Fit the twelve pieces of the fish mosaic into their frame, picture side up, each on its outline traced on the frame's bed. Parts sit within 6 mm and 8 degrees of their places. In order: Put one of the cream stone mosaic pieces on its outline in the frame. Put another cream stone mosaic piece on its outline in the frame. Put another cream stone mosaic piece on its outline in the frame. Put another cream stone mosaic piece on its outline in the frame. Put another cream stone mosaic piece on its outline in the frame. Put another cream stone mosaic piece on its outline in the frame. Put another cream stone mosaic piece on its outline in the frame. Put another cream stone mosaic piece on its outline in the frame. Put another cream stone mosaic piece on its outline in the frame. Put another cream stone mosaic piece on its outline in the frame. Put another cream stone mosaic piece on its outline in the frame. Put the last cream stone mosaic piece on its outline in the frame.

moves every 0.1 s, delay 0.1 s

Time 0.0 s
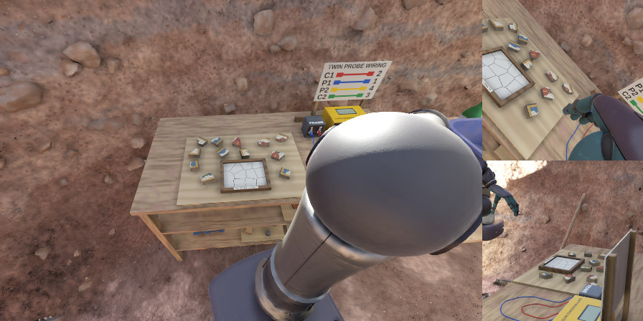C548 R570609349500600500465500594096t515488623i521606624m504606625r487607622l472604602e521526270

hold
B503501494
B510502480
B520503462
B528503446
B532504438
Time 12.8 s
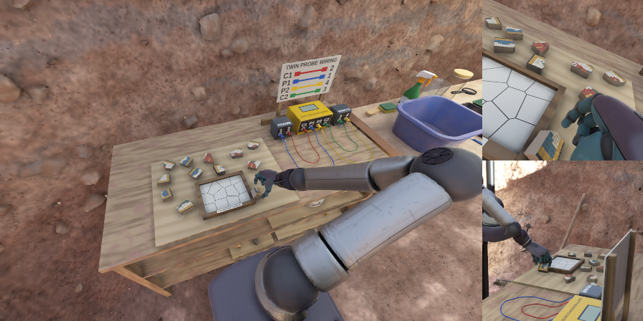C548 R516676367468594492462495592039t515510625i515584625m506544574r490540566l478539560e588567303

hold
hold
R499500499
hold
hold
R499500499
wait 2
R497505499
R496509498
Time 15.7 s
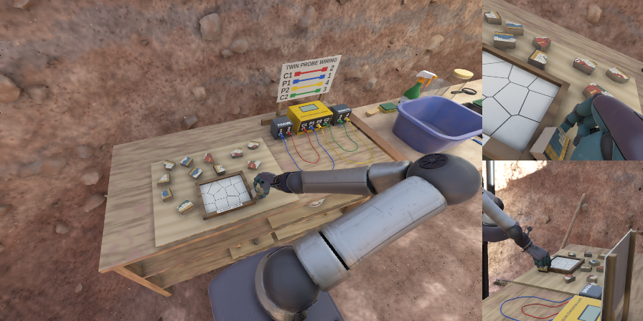C548 R514680367469595492463495593027t515517624i516574625m506544571r490540563l479539557e591572305

R499485499500499501500m500500497r500500497l500500498
R499481499
R500479499m500500497r500501497l500500498
R498478498501500498500
R495479497502500495500t502519496m500500497r500501498l500501498
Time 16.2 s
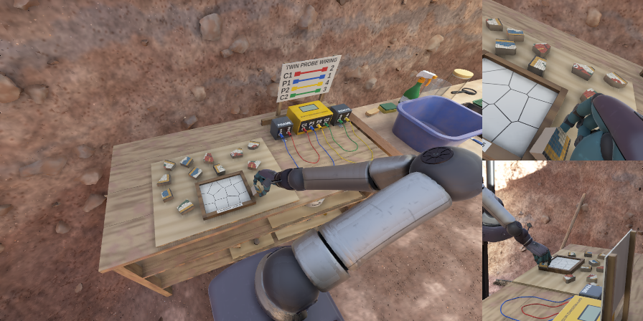C548 R514674367468594492462495592027t515517624i515575625m506544566r490540558l479539553e586563302

R490483496504500489500
R484489495506500483500e480482506
R479495493508500476500m500501499r499501499l500501499e477486517
R475498492509500472500
R474499491510500470500
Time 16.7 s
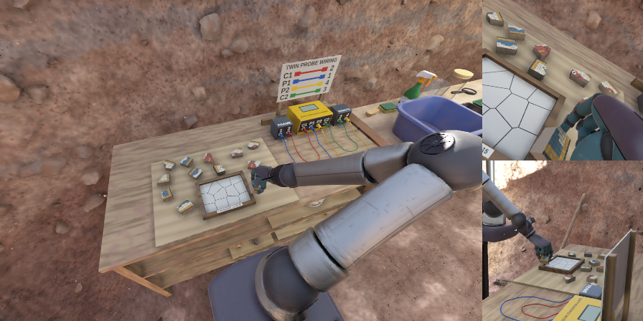C548 R510669366488599499461496592027t515517624i515575625m506544563r490541557l478541551e577555306

R473499492511500470500r500502499l500501499
R474501492511500470500e440493551
R476504492511500471500e437502554
R479506493509500475500e442510550
R484508494507500480500
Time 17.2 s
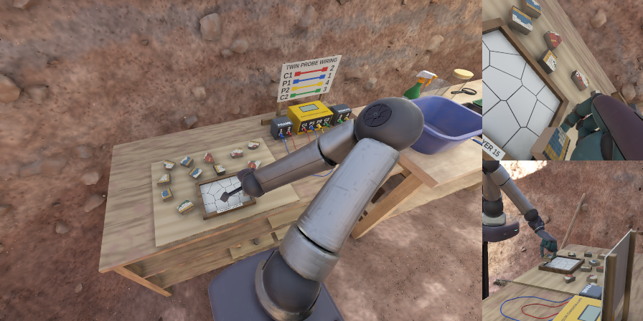C548 R501670363529595514461499592027t515517624i515575625m506545563r490543556l478542550e554553326

R490506496505500487500
R495503497
R499501498501500497500
hold
hold
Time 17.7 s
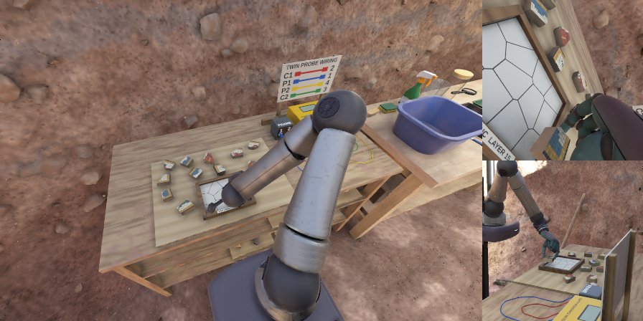C548 R498672362543588519460500592027t515517624i515575625m506545563r490543556l478542550e545556333

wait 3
R501499499
hold
hold
R501506499501500500500
R501513500501501499500
R501517499
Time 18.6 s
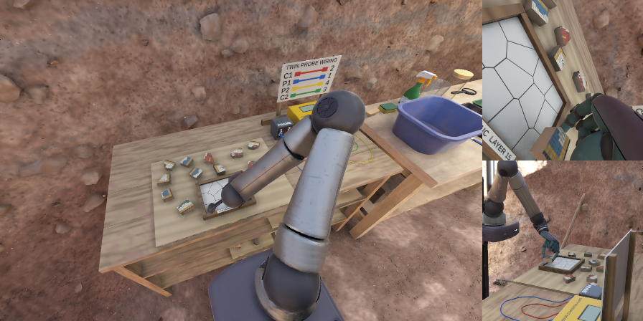C548 R498673362543588519461500592027t515517624i515575625m506545563r490543556l478542550e545558335

R500515500
R502511498
R502508498
R503506498
hold
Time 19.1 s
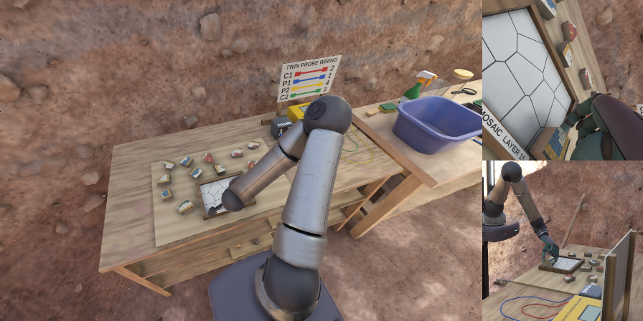C548 R499678362544588519461500592027t515517624i515575625m506545563r490543556l478542550e543562339

R501501499
hold
hold
Rt501510499i501490499
Rt500499500i500499500
R500497499t500498500i500502500
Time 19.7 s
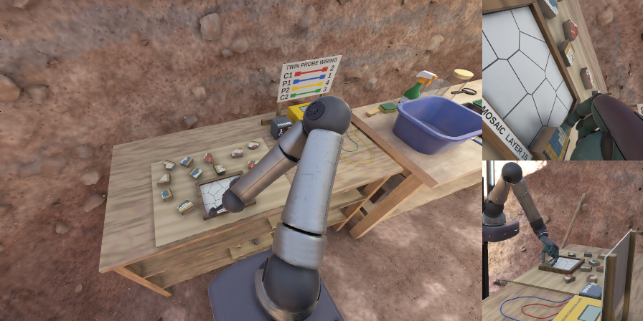C548 R499679362544588519461500592028t516517625i516575626m506545563r490543556l478542550e543563339

R500494499t500496500i500504500
R500489499t500495500i500506500m500499503r500499502l500499501e504491492
R499485498i500505500m500500506r500496504l501498505e504488489
R494485497500498502500t500498500m500500506r500499505l500499504
R484488496499497504500m500500506r500499503l501498504
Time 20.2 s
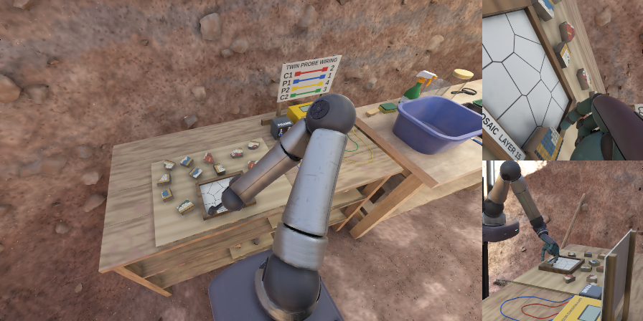C548 R499675362544588519461500592037t516511625i515581626m506544567r490541558l478540553e544560337

R469492494497495507500m500499505r500501505l501499504
R455496491495493509500m500499504l501499504e492503506
R443498489494491512500t499501500m500500503e490508510
R437499487493489513500r500500502l500500502e489512513
R434498487492489514500e487514514
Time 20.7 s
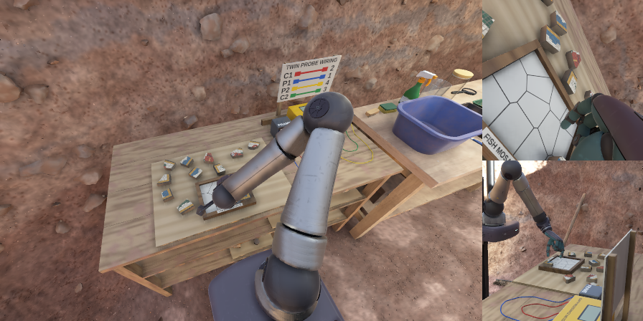C548 R483673359532593517453500588036t515511625i515582626m506543574r490541564l479539558e542559337

R433498486491489514500r500499501e486516516
R433498487491489514500r500499501e485518517
R433499487491489514500e483521517
R435502487491489513500e482523518
R440505488491490512500e482526518
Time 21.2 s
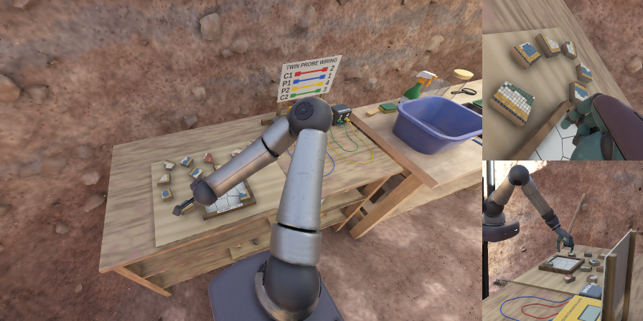C548 R452673353510599508439500579036t515512625i515582626m506544574r490540566l479539559e534568344

R452508491492492510500
R465511493494494508500
R481511496
R492510497
R498506499
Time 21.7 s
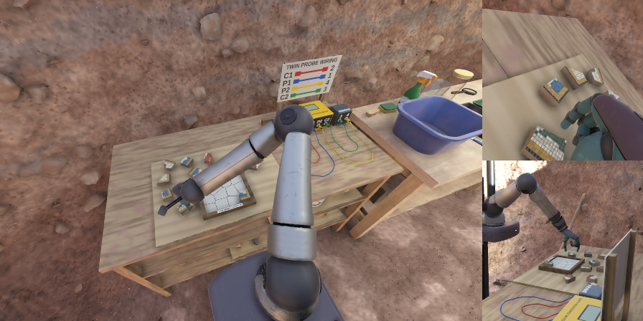C548 R437677350500600500432500574036t515512625i515582626m506544574r490540566l479539559e530575349

hold
R501501500
hold
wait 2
R501505499
R501511499
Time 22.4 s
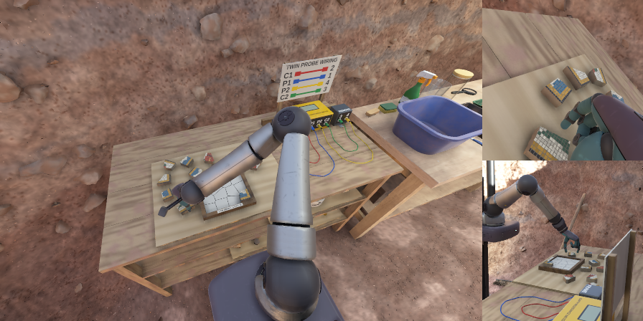C548 R437678350500600500432500574036t515512625i515582626m506544574r490540566l479539559e529577350

R501513500
R500510500
hold
hold
R501500499
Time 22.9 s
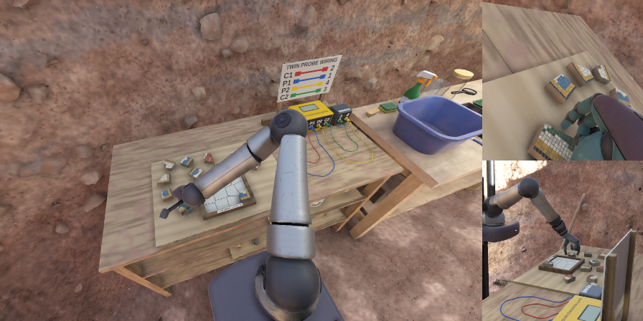C548 R437682350500600500432500574036t515512625i515582626m506544574r490540566l479539559e528580351

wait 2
Rt500505500i499495500
hold
Ri500495500
Rt500504500i500494500
Rt500504500i500494500
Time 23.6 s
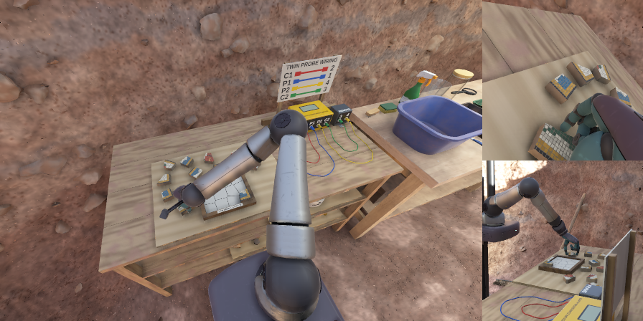C548 R437682350500600500432500574029t515516625i515577626m506544574r490540566l479539559e528580351

Rt500504500i500494500
Rt500502499i500496499
Rt501509498i502490498m500500498r500500498l500501499
Rt501517497i502484496m500500497r500500497l501500497
Rt501520496i502482496m500500497
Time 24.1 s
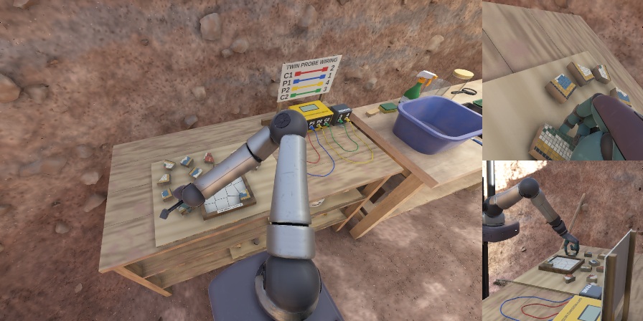C548 R437683350500600500432500574025t515518624i516572625m506544573r490540564l479539558e528580351

Ri502482495m500500497r500500497l501501497e497496499
Ri502481495m500500497r500500497l501501497e490485494
Rm500500497e482475489
Rt502519496i502481496m500500497r500500497l500500498e477469485
Re475468483
